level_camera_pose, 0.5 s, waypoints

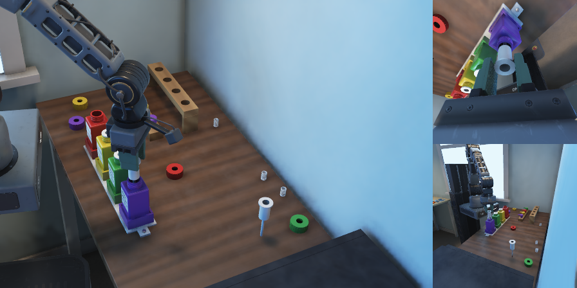R -141 785 939, 1 100 0, -23 0 -97, 30. Base. Camera 1728, 3 62 79, 100 -5 0
R465696485501600500477500403030 B500500500

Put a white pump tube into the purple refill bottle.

R465698485501600500477500403026
